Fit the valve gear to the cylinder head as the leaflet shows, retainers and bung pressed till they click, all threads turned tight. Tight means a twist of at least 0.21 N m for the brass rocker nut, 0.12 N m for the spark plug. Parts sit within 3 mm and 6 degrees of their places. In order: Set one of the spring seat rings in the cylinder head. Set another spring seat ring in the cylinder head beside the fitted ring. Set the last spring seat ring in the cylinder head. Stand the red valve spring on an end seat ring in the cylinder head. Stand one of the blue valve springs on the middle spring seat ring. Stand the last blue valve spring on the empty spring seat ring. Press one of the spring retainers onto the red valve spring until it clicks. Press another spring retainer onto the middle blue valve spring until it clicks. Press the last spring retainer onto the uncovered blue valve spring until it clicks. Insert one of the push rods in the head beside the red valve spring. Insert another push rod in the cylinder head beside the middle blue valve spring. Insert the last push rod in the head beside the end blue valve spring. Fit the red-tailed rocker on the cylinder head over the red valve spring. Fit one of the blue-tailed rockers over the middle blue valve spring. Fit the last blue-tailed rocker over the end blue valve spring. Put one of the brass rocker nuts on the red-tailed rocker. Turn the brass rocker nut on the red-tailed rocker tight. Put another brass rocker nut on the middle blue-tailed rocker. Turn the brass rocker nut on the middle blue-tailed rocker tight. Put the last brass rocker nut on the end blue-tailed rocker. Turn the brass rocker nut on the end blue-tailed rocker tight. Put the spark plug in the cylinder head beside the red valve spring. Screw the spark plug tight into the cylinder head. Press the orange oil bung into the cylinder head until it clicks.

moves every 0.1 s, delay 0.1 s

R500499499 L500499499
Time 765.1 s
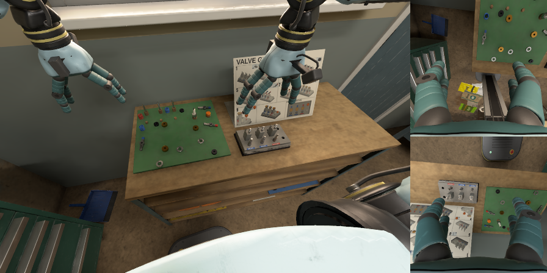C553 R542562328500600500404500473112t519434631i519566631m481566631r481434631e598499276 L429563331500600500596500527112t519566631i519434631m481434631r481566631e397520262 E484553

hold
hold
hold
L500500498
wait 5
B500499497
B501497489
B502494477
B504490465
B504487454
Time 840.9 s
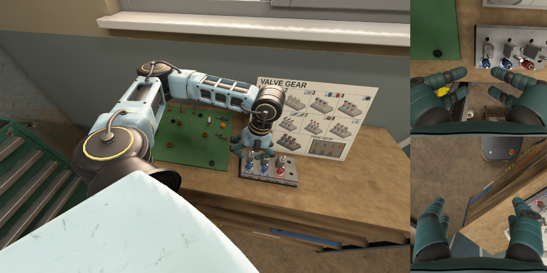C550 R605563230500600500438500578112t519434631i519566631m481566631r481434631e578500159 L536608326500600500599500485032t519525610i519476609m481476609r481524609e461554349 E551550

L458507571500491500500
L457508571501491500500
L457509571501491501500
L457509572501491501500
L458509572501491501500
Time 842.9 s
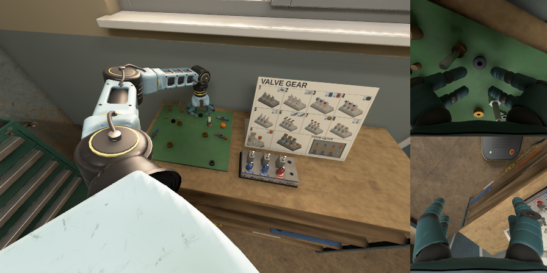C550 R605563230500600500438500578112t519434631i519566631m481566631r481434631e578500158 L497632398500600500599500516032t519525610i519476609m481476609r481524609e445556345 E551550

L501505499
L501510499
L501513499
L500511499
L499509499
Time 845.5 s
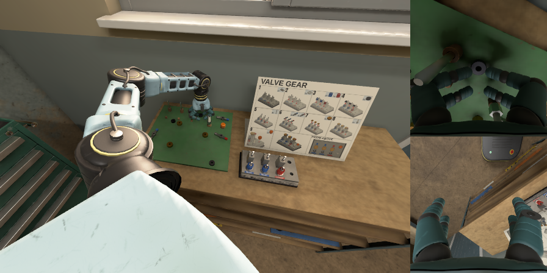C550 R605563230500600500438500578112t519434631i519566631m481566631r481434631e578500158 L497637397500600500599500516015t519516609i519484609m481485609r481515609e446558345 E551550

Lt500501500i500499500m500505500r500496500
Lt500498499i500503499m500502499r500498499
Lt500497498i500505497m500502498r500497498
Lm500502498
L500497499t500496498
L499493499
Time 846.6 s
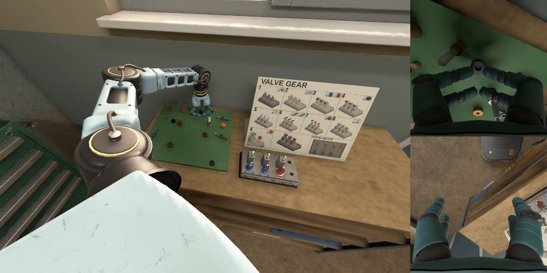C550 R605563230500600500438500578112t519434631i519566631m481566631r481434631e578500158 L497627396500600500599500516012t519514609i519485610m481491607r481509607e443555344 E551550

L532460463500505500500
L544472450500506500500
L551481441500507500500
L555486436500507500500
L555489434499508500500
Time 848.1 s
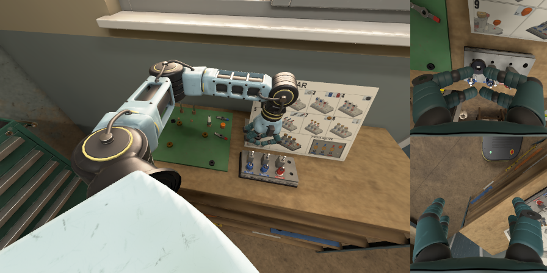C550 R604563230500600500438500578112t519434631i519566631m481566631r481434631e578500158 L555607329500600501599500488012t519514609i519485610m481491607r481509607e483555347 E551550

L547498442499507500500
L535511456
L521517472500503499500
L510515486500502499500
hold
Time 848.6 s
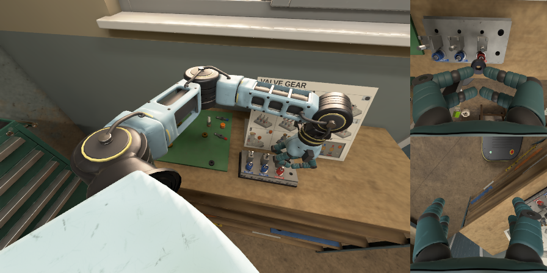C550 R604564230500600500438500578112t519434631i519566631m481566631r481434631e578500159 L570609310499600500598501481012t519514610i519485609m481491607r481509607e500556340 E551550

hold
hold
hold
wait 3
L497500500
hold
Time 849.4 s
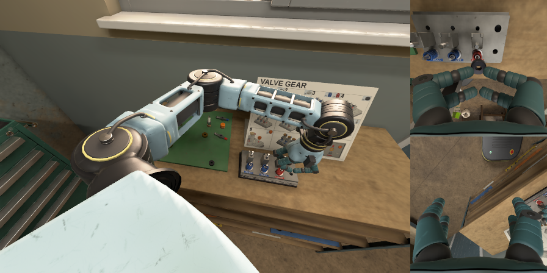C550 R604563230500600500438500578112t519434631i519566631m481566631r481434631e578500159 L571610309500600500598500480012t519514610i519485609m481491607r481509607e500557340 E551550

hold
hold
hold
L498506499
L497512498
L497517498
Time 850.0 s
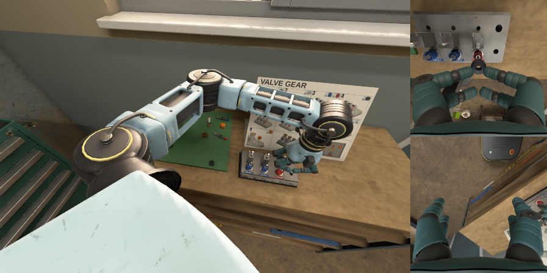C550 R604563230500600500438500578112t519434631i519566631m481566631r481434631e578500159 L570611309500600500598500480012t519514610i519485609m481491607r481509607e500557340 E551550

L498519499
L499520500
L499521500
L499517500
L498512499
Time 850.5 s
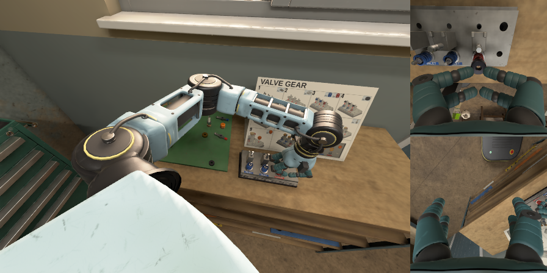C550 R604563230500600500438500578112t519434631i519566631m481566631r481434631e578500159 L570619309500600500598500480012t519514610i519485609m481491607r481509607e500561340 E551550

L498509500
L499508500
L499508500
L499509500
L499512500
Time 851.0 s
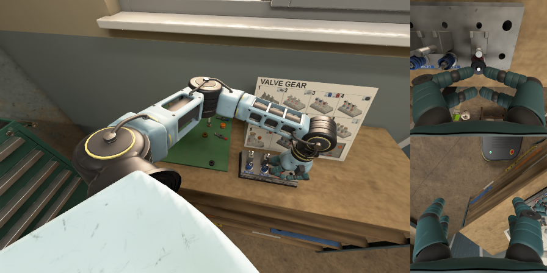C550 R604563230500600500438500578112t519434631i519566631m481566631r481434631e578500159 L570622309500600500598500480012t519514609i519485609m481491607r481509607e500562340 E551550

L499514500
L498516500
L498517500
hold
L498516500
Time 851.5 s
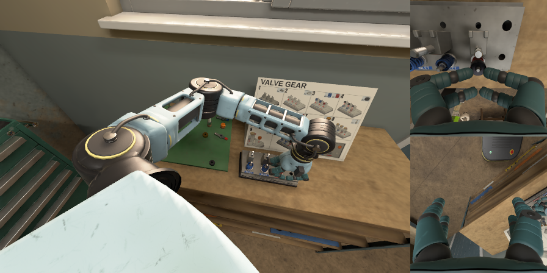C550 R605564231500600500438500578112t519434631i519566631m481566631r481434631e579500160 L571624310501600502598499480013t519514607i519485606m481491607r481509607e501562340 E551550

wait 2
L498512500
L498508500
L498504500
L498500500
L498497500
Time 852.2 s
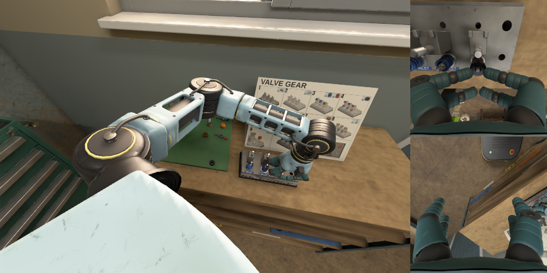C550 R605563231500600500438500578112t519434631i519566631m481566631r481434631e579500159 L571623310501600502598499480013t519514607i519485606m481491607r481509607e501562340 E551550

L498494500
L498492500
L498490500
L498488500
L498487499t500497499i500504499m500501500r500498500
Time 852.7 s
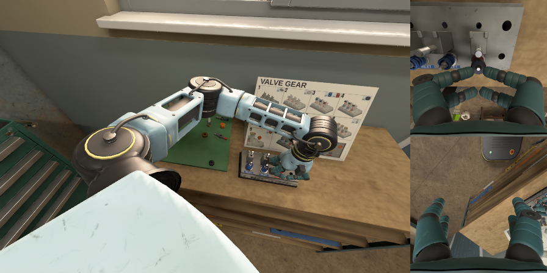C550 R604563230500600500438500578112t519434631i519566631m481566631r481434631e578500158 L570621309500600500598500480006t519512608i519489607m481491607r481509607e500561340 E551550

L499487500t500498499m500502500
L499485500t500500501i500499502m500499501r500500501
L499484500t500499500i500501500m500502500r500498500
L499484500t500500501i500499502m500498502r500502502
L499488500t500500501
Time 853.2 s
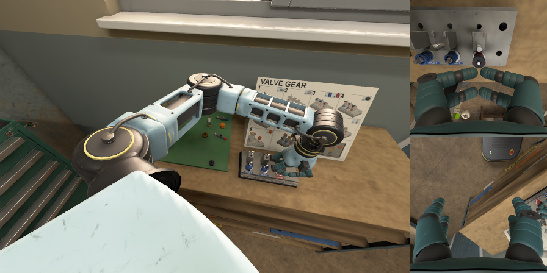C550 R604563230500600500438500578112t519434631i519566631m481566631r481434631e578500159 L570615309500600500598500480002t519510608i519491607m481492607r481507607e500559340 E551550

hold
hold
hold
L491486505500502500500t500502500i500497500m500498500r500503500
L481475512500504500500t500514500i500485500m500486500r500515500
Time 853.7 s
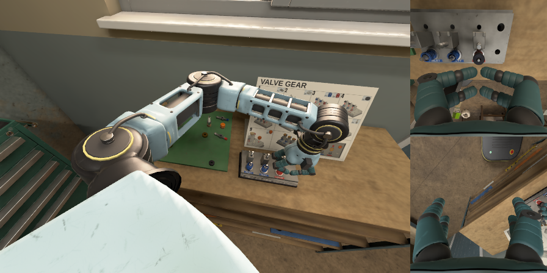C550 R604563230500600500438500578112t519434631i519566631m481566631r481434631e578500159 L570613309500600500598500480003t519510609i519490609m481490609r481509609e500558340 E551550

L463479525500509500500
L446493537500513500500i500488500m500488500
L433506545500516500500
L427513549500518500500
L424517550500518501500
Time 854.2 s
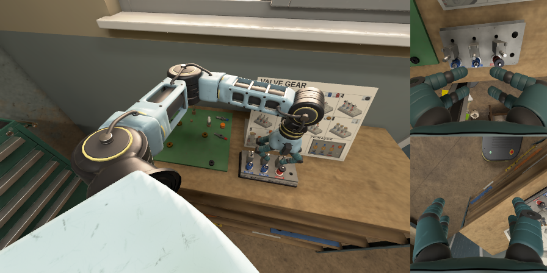C550 R604563230500600500438500578112t519434631i519566631m481566631r481434631e578500158 L553609321501600500594499466032t519524609i519476609m481476609r481524609e477556348 E551550

L424518550500518501500
L424518550500518501500
L424518551500518501500
L424518551500519501500
L424517551500518501500
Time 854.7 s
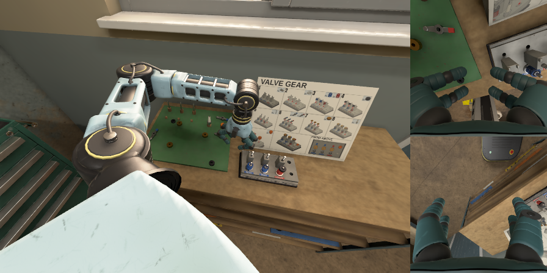C550 R605563230500600500438500578112t519434631i519566631m481566631r481434631e578500158 L525616342501600500583499444032t519524609i519475609m481476609r481524609e445555345 E551550

L425517550501518501500
L425517550501518501500
L425517550501519501500
L425517550501519501500
L425517550501519501500e472492478
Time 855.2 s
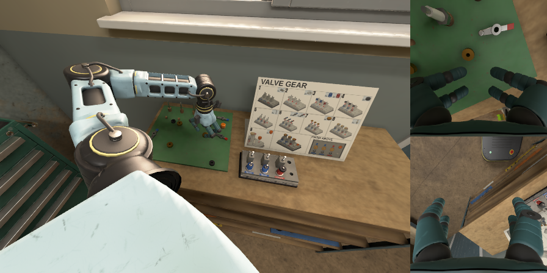C550 R605563230500600500438500578112t519434631i519566631m481566631r481434631e579500159 L496623362501600499567499425032t519524609i519475609m481476609r481524609e425549334 E551550

L425516550501518500500e479495482
L426516549501518500500e485498486
L428516548501518500500
L436515542501516501500
L447512535501513501500
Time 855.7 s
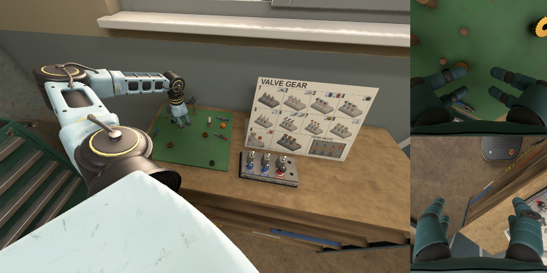C550 R605563230500600500438500578112t519434631i519566631m481566631r481434631e579500159 L467630382501600499546499411032t519524609i519475609m481476609r481524609e419548329 E551550

L466507522501509501500
L482503511
hold
hold
hold
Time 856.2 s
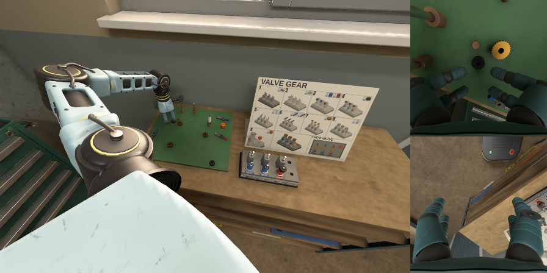C550 R605563230500600500438500578112t519434631i519566631m481566631r481434631e579500159 L456632390500600500537500407032t519524609i519475609m481476609r481524609e420548329 E551550

hold
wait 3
L501499498
hold
hold
L500499499
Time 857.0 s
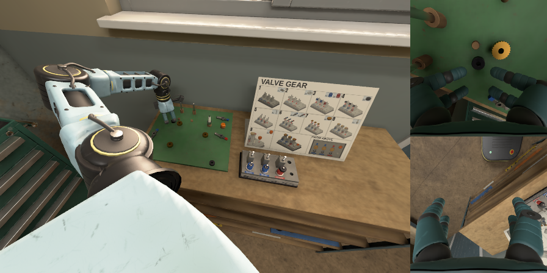C550 R605563230500600500438500578112t519434631i519566631m481566631r481434631e579500159 L456632390500600500537500407032t519524609i519475609m481476609r481524609e420548329 E551550

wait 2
L500504499
L500509500
L499511500
L499510500
L500508499
L500507498
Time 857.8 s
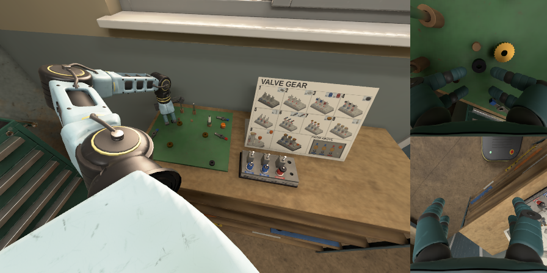C550 R605563230500600500438500578112t519434631i519566631m481566631r481434631e579500159 L456635390500600500537500407032t519524609i519475609m481476609r481524609e421549330 E551550

L500504498
hold
hold
hold
Lt500495500i500505500m500505500r500495500
hold
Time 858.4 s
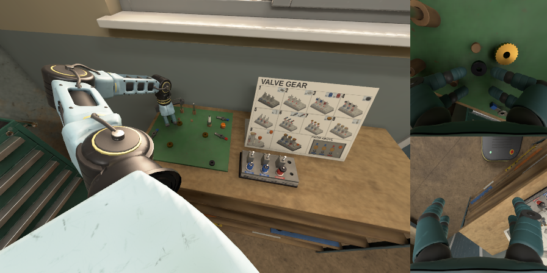C550 R605563230500600500438500578112t519434631i519566631m481566631r481434631e579500159 L456637390500600500537500407032t519524609i519475609m481476609r481524609e421549331 E551550

Lt500495500i500505500m500505500r500495500
Lt500495500i500505500m500505500r500495500
Lt500495500i500505500m500505500r500495500
Lt500495500i500505500m500505500r500495500
Lt500495500i500505500m500505500r500495500
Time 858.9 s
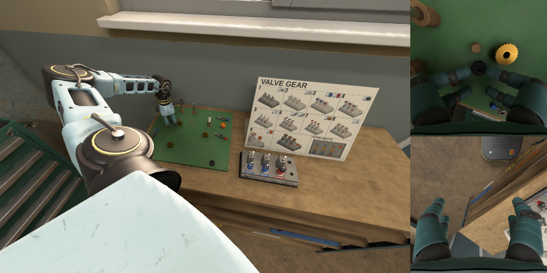C550 R605563230500600500438500578112t519434631i519566631m481566631r481434631e579500159 L456637390500600500537500407017t519516609i519483609m481483609r481517609e421549331 E551550

Lt500500499i500499500m500505500r500495500
Lt500501500i500499500m500505500r500495500
Lt500498499i500503499m500502499r500498499
Lt500496499i500505498m500502498r500498498
Lt500496498
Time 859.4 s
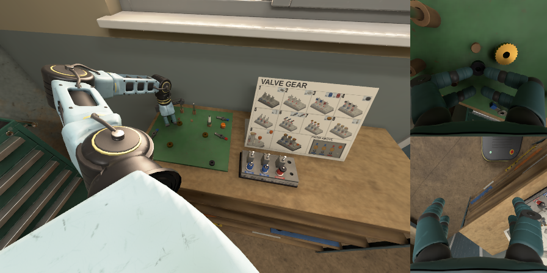C550 R605563230500600500438500578112t519434631i519566631m481566631r481434631e579500159 L456637390500600500537500407013t519514609i519484609m481489608r481511608e421549331 E551550

L500499499t500496498
L500495499i500505497m500501499r500499499
L500488499
L504475496501499500500
L511464490500497500500
L526461479500492500500
